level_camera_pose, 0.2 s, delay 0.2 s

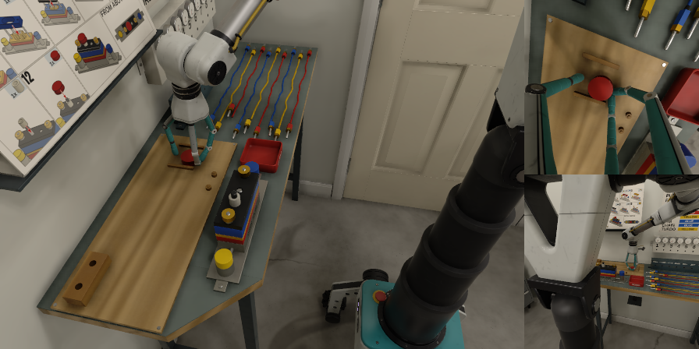R -182 651 688, -4 100 2, 92 4 -39, 41, tips 0 -67 199, 6 3 200, -6 4 200. Base. Camera 663, -2 72 69, 100 3 0
R454663422496600502592504461041t500500500i500500500m500500500 B500500500

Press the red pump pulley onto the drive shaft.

R454663422496600502592504461014t500540500i499500499
